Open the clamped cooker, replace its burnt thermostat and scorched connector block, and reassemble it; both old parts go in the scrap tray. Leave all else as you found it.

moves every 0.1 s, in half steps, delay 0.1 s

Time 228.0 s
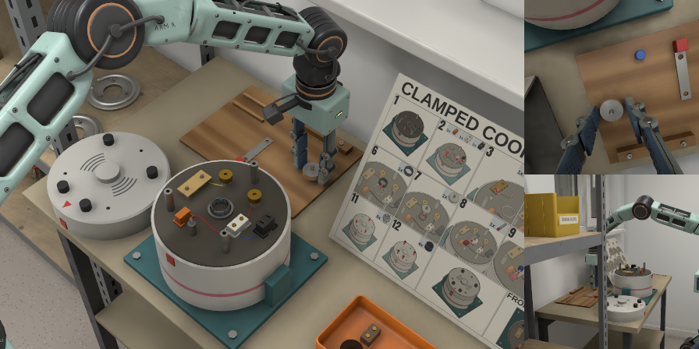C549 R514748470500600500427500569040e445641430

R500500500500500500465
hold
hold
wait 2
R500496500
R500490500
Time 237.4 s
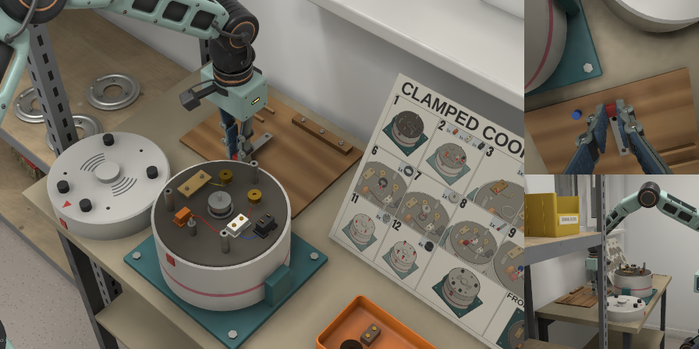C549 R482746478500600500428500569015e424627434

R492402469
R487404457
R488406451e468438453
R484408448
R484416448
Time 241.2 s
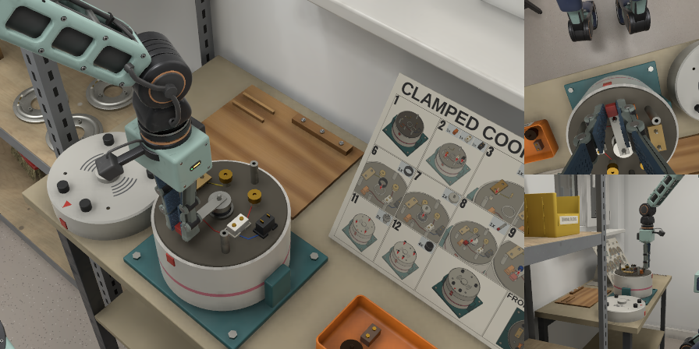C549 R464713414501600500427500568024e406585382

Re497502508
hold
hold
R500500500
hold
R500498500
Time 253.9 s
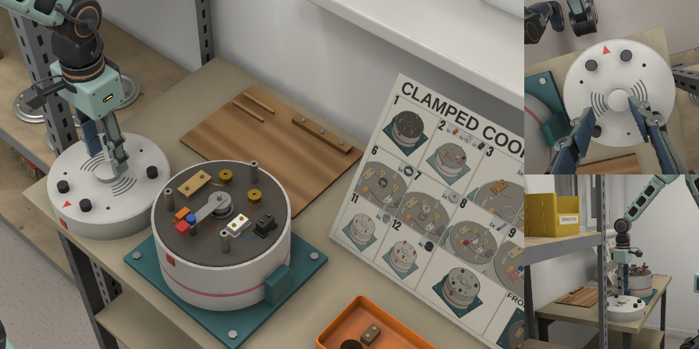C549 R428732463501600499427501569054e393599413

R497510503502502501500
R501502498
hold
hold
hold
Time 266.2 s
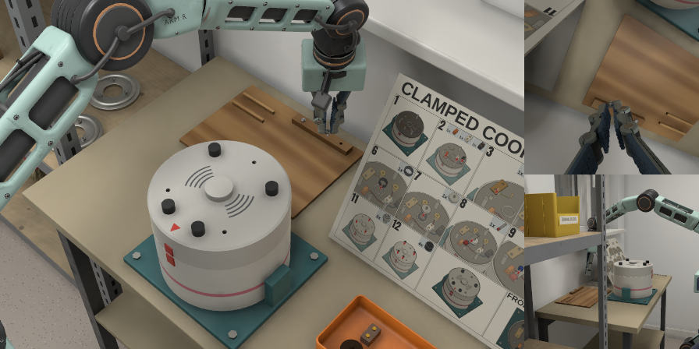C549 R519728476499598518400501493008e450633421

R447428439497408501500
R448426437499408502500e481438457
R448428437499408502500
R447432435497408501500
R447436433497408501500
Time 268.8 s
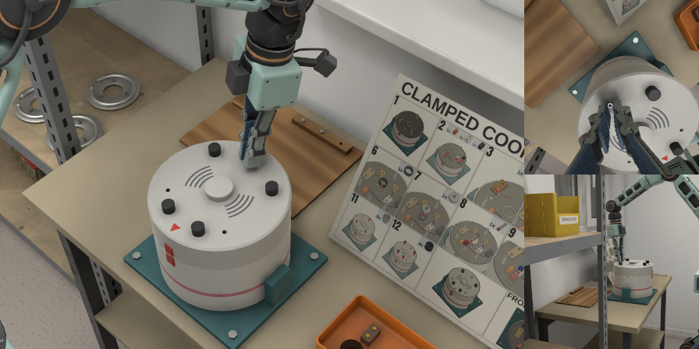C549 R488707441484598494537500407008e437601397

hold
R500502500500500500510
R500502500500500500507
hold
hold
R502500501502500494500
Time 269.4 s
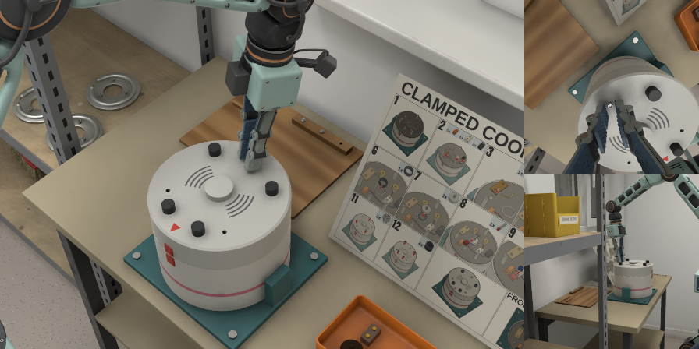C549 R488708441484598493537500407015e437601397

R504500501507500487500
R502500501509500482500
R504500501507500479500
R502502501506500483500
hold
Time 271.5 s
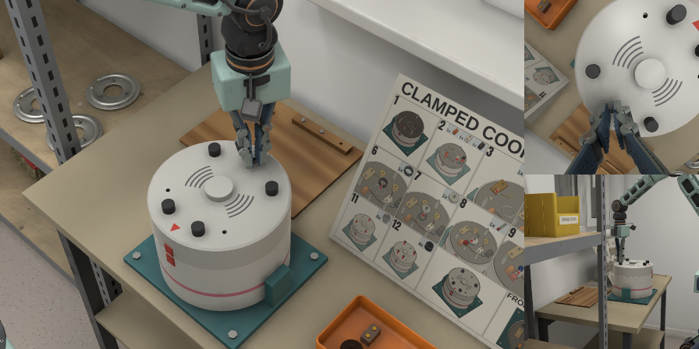C549 R490708441500600500402500483007e423596402

R503500503500608500500
R503500503501608498500
R504500501501606498500
R504500501500608500500
R504500501500608500500e481514529
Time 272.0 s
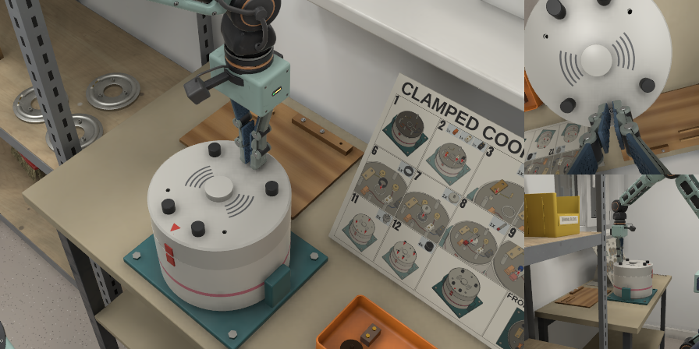C549 R489708441500600500434500575007e419599408

R504500501501608498500
R504500501499608497500
R504500501499608497500
R504500499499608497500e482522534
R504500499500606500500
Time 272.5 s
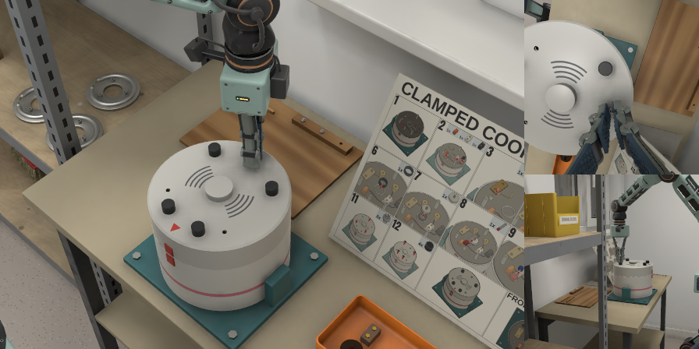C549 R489708441500600500531500595007e414602415

R504500499500608500500
R504500499499608497500e481528536
R504502499499608497500
R504502499499610497500
R503502499498610499500
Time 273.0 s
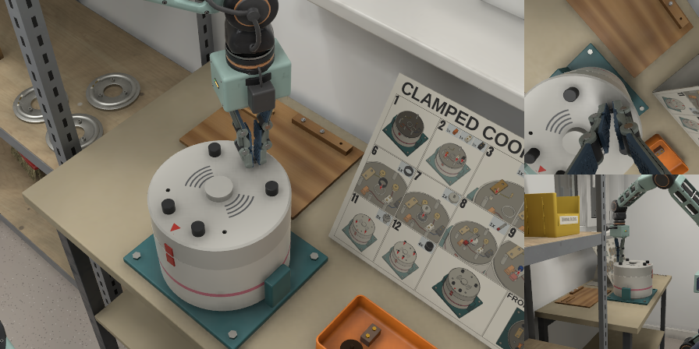C549 R490708441499600500597500524007e409609424

R503502499498606499500e485536535
R503502499498598499500
R503502499498562499500
R503502499500520500500
R503502499501504498500
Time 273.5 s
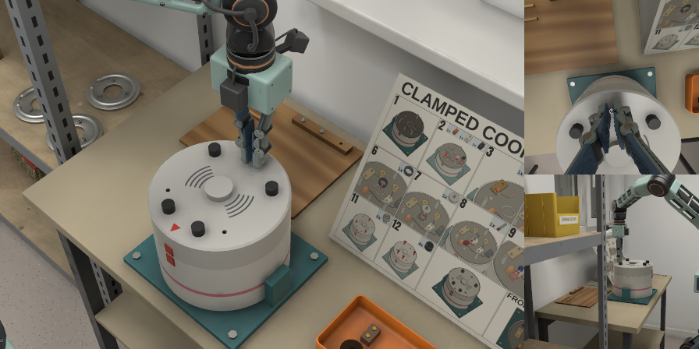C549 R490708441499600500580500440007e406617432

hold
hold
R503502499500498500510
R503502499500498500507
hold
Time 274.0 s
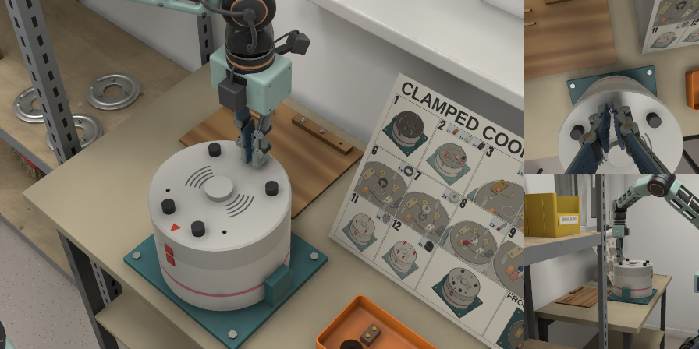C549 R490708441500600500579500438009e406617432

hold
hold
hold
R500496500
R500490500500496500500
R500480500497476501500
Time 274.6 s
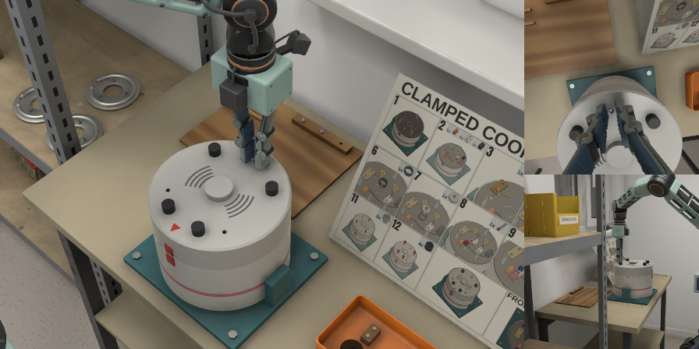C549 R490708441500600500579500439015e406617432

R501472504497454501500
R507474517495436502500e510490489
R513480536495422502500e518500496
R522490559494418500500
R525498568494418500500
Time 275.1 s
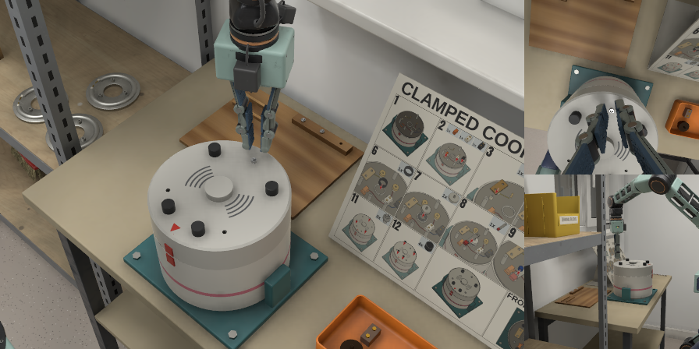C549 R492702445499600497598500482015e409614429

R521508560496416501500
R518518545496418499500
R518534551497418497500
R523554567497418497500e524538521
R528566576497418497500e527548525
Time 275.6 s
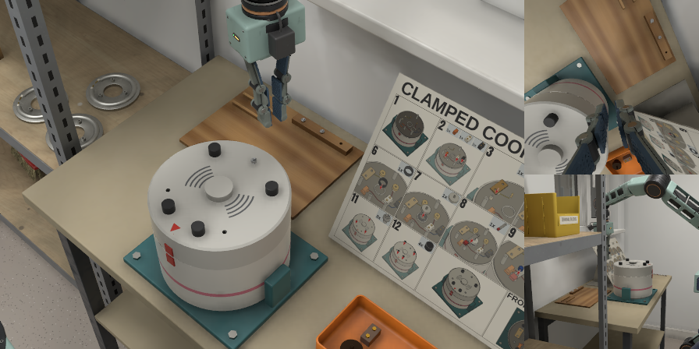C549 R497705461505600493582500558015e416619431

R528568576498416495500e531548521
R528568578500416494500e532546518
R528566578502420494500e533546514
R528566576502418494500e538550511
R528566576502416494500e539556510
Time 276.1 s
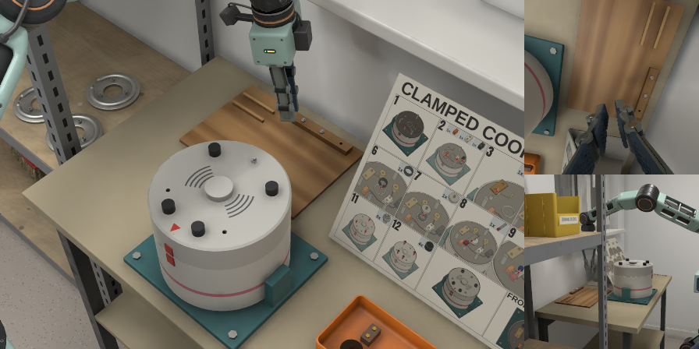C549 R505724482513599497517501599015e425633437

R526566575502416494500e545558503
R526566571505418493500e549558500
R521558554506420496500e541546491
R514548539506426496500e535534491
R508528520505456498500
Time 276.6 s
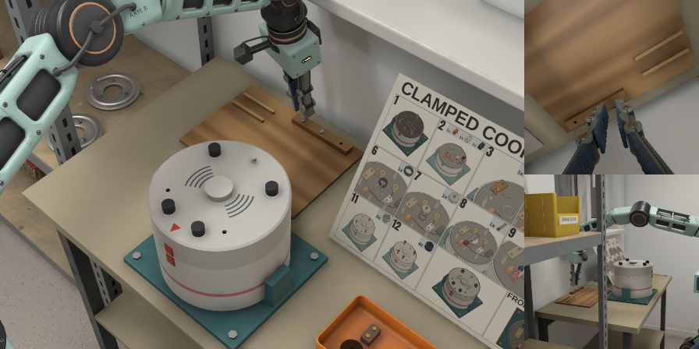C549 R511741501515598510442501582015e438649437

R502512507503486499500
R502502501
hold
hold
hold
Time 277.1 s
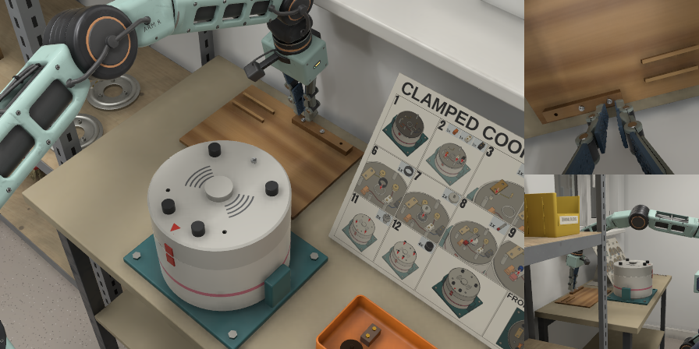C549 R513745503514598515427500568015e441652437

R501506498
R499510497497502501500
R499514497497502503500
R501512498497502503500
R502508501
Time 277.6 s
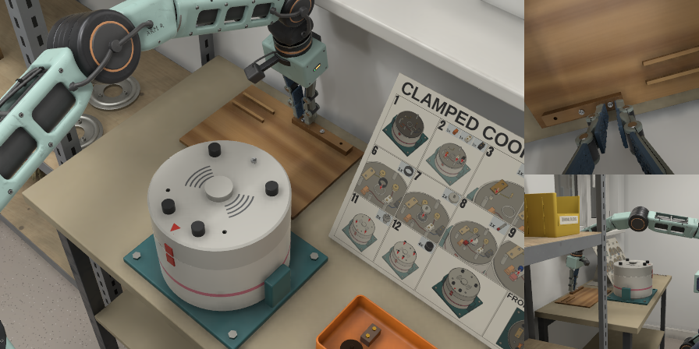C549 R512748503513598513428500569015e442654437

hold
R500504500
R500504500500500500486
hold
hold
hold
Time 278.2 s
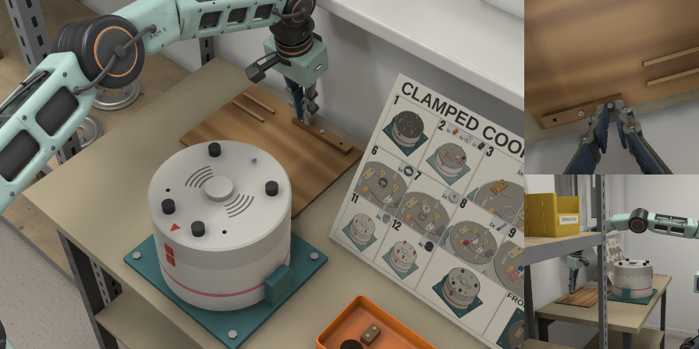C549 R512748503512599512428500569008e443656436

hold
hold
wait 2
R500494500
R501482498500496500500
R496468494500478500500
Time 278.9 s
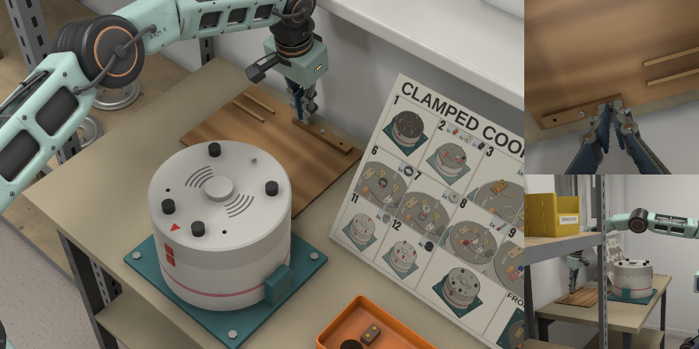C549 R512748503512599512428500570008e442655436

R488460485500460500500
R476446466500444500500
R462434446500436500500
R451430434499432502500
R448434431497430501500
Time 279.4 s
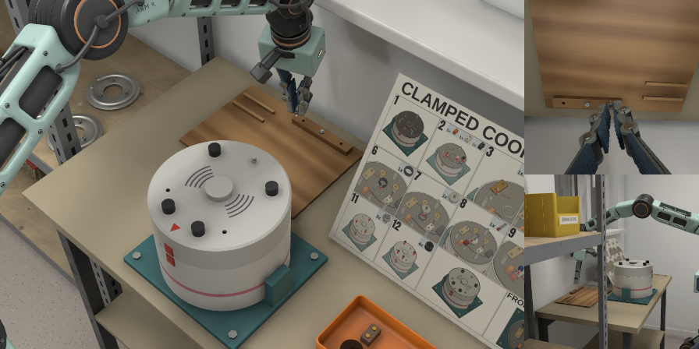C549 R507735496507598517406501535008e439636431

R448434431497428501500
R448434431497430501500e483424445
R449436429497430501500e482430443
R449436429497430501500e483438441
R451434428497430503500e481444440
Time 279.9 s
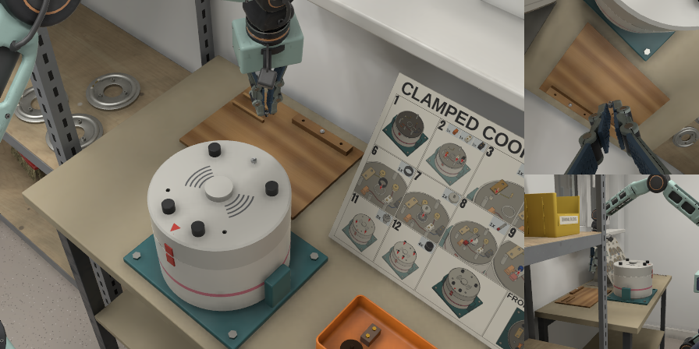C549 R493717477496598518405501470008e434611415

R452436432497430503500
R458444439497430501500
R464456447497430501500
R462472444497430501500
R458488439497430501500
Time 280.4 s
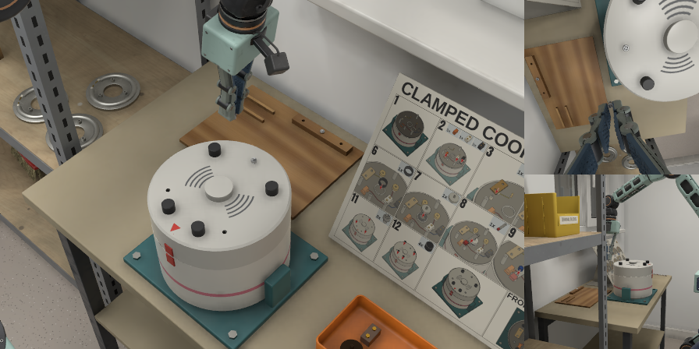C549 R480701459486599510444501417008e429598400

R448496426499430502500
R442500418499432502500
R438502412500430500500
R442504418497432501500
R453510430497432501500
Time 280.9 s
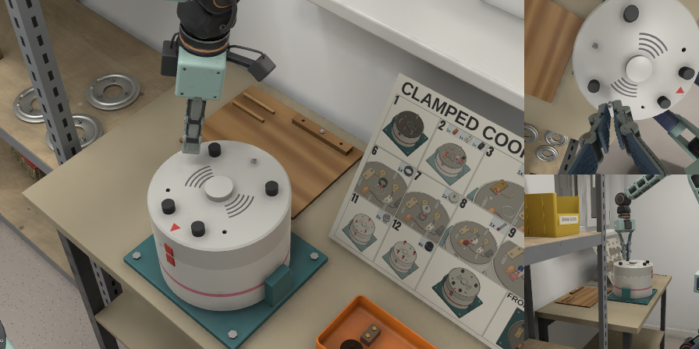C549 R466700439483599500507501400008e420589386

R465516449497438501500
R480516474497462501500
R494508492500488500500
R500504500500498500500
hold
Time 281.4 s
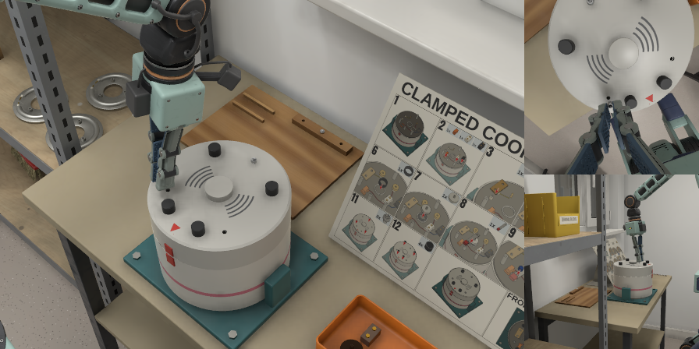C549 R457703427485598492548500412008e415586381

hold
hold
R499504502
R499510504
R499512504
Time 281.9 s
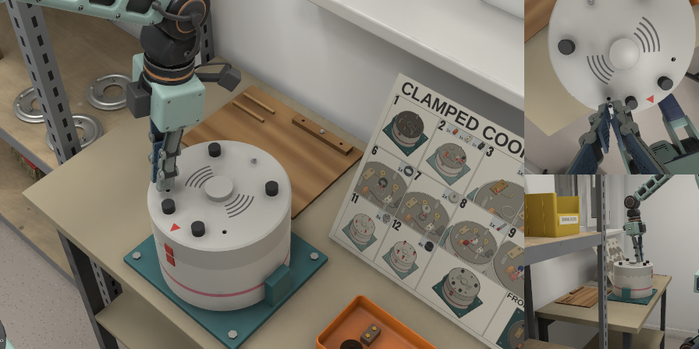C549 R457704427485598492548500412008e416587381

R499512502
R500512500
R500510500
R500508500
R500508500
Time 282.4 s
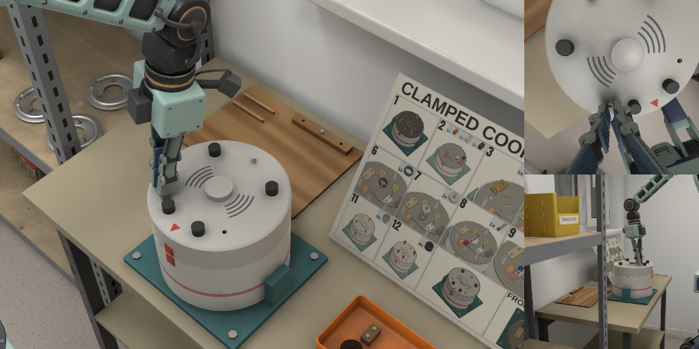C549 R457707428485598492548500412008e417587382

hold
hold
R500502500500500500510
R500502500500500500507
hold
hold
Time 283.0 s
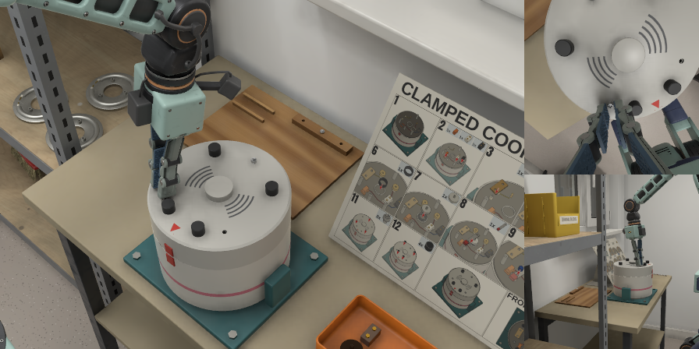C549 R457707428485598492548500412015e418587383

R502500501502500494500
R504500501507500487500
R501500503510500482500
R501502503511500481500
R501502503510500484500
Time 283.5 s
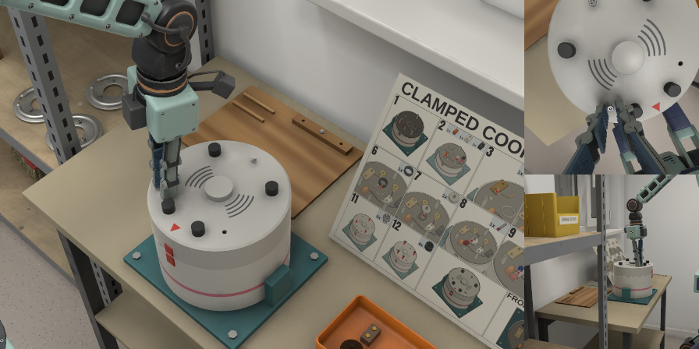C549 R458708428493600496548500412015e414586380

hold
R502500501501500498500
hold
hold
hold
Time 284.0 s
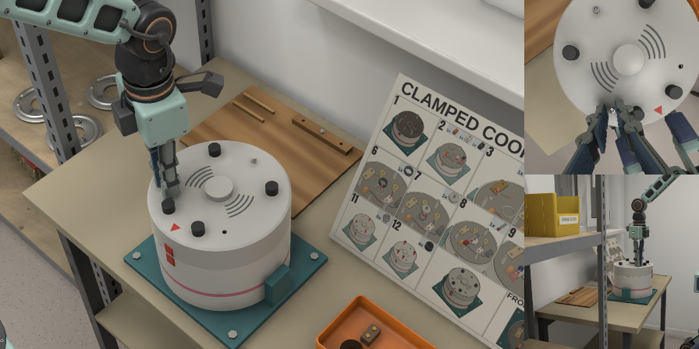C549 R458708428500600500548500412015e410585377

R503500499500508500485
R503500499500546500500
R500500500500586500500
R500500500500604500500
R500500500500606500500
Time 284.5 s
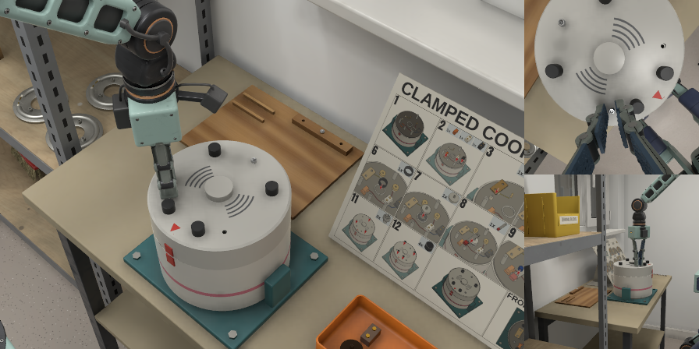C549 R458708428500600500505500400015e410585377

R500500500500604500500
R500500500500606500500
R499500502500608500500
R499500502500606500500
R501500503500608500500
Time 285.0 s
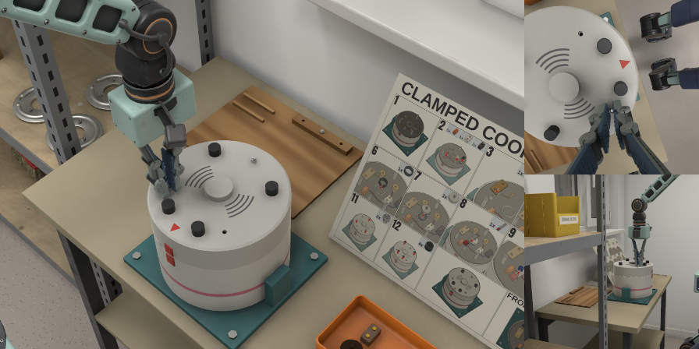C549 R458708428500600500418500443008e410585378

R501500503500606500500
R501500503501608498500
R501500503503606499500e489500507
R503500503503606499500
R503500503501608498500
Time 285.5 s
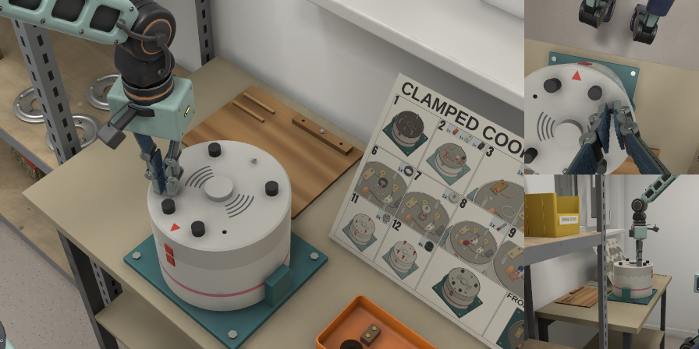C549 R458708428500600500408500539007e408585379

R503500503500608500500
R504500501501608498500
R504500501501608498500
R504500501501606498500
R504500499501608498500
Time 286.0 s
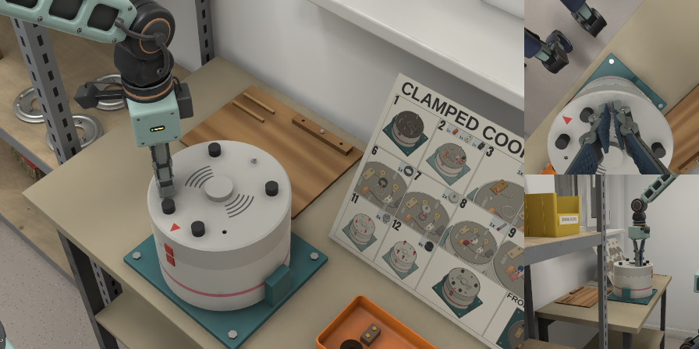C549 R458708428500600500487500599007e407585381

R504500499501606498500
R504500499501606498500
R504500499500606500500
R505500498500606500500
R505500498501608498500
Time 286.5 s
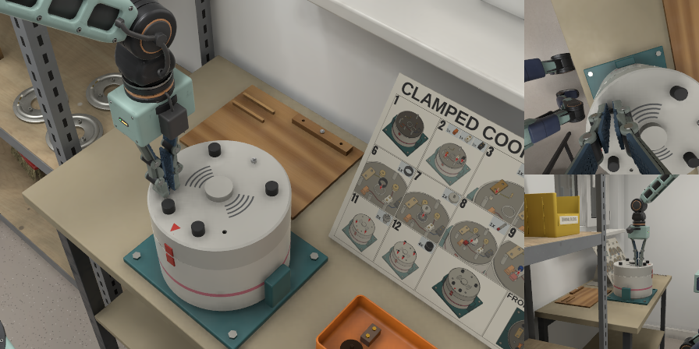C549 R458708428499600500577501564007e406585382

R503500497499610497500
R503500497498606499500
R503500497500608500500
R501500496500602500500
R501500496498560499500
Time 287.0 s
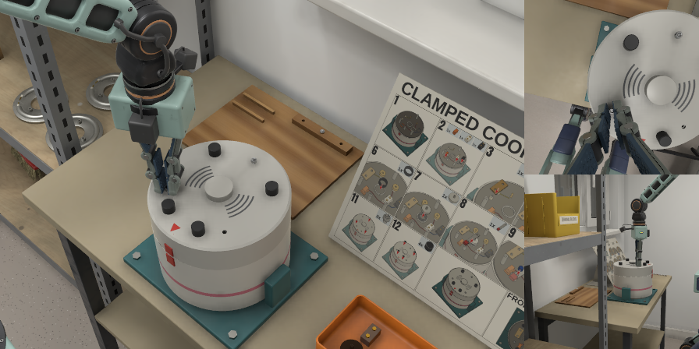C549 R458708428500600500595501467007e405585383

R501500496498520499500
R501500496500504500500
hold
R501500498500500500510
R501500498498500499507
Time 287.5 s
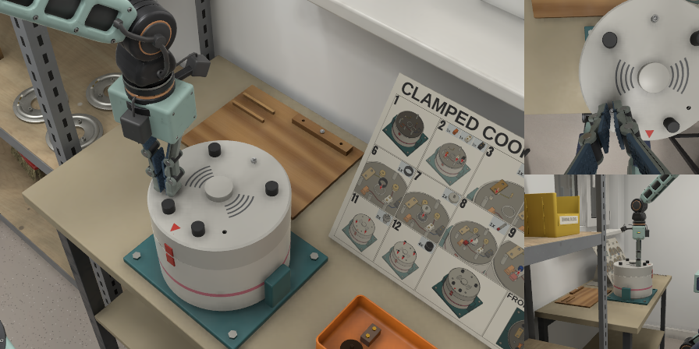C549 R458708428500600500587500451008e404585383

hold
hold
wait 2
R500496500
R500490500500496500500
R500480500500480500500
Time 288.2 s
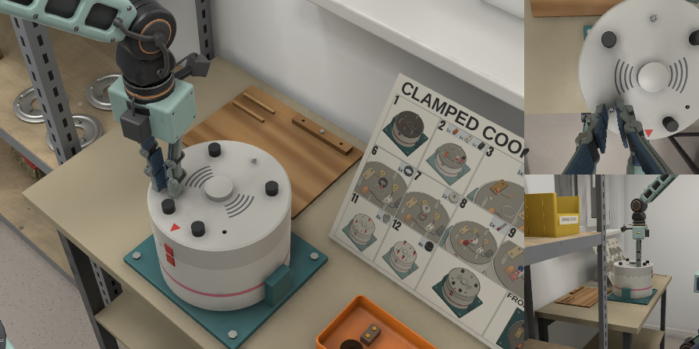C549 R458708428500600500587500451015e404585383

R505474504497462501500
R519474519497448503500
R533482537495440502500
R552490557496436501500e520524571
R565496569496436499500e528534582
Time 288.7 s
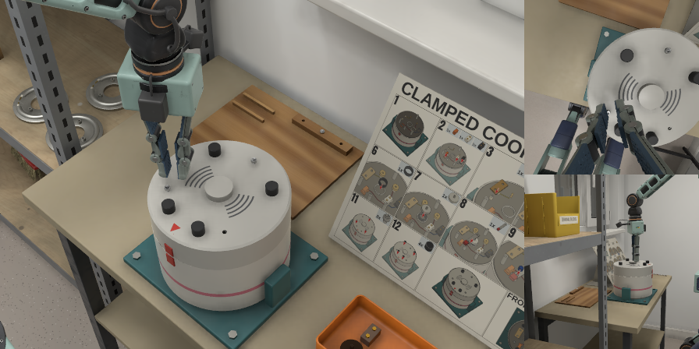C549 R462702432499600497599500487015e406586386

R572500578496434499500e540540578
R573500577496434499500
R568500571496436499500
R561500566497436497500
R550506551499434496500
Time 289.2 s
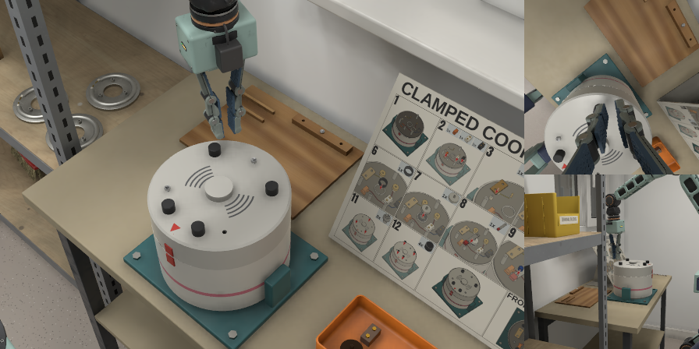C549 R481701453502600493588501547015e417597406

R537514539499434496500
R538534541499436496500
R547554553499436496500
R554566557499434496500
R556568558499434496500
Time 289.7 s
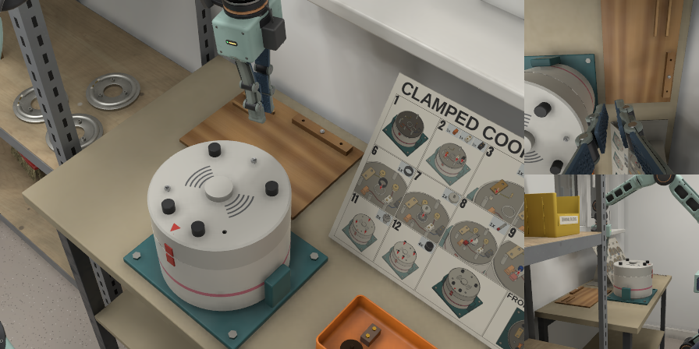C549 R494708466509599495544501590015e427607415

R556568558500436494500
R555570560502436494500
R553568559502436494500
R553566559504436495500
R552568557504434495500
